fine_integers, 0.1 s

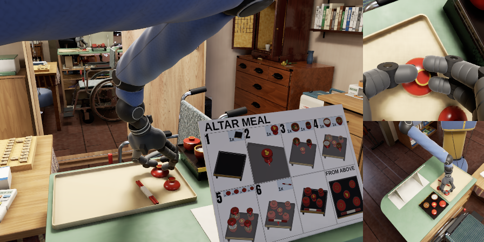R 892 -132 32, 51 -2 -86, 28 -94 18, 10, tips 0 -19 159, 15 8 159, -15 18 161. Base. Camera 117 -639 502, 83 46 -33, 48 -87 0
89204,-13192,3193,28935,4848,7872,952,0,-1903,15876,1517,836,15929,-1517,1762,16054,0,0,0

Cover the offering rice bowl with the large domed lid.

89295,-13188,4019,28939,4845,7876,0,0,-1634,15762,1517,824,15935,-1517,1264,15846,2,3,-1
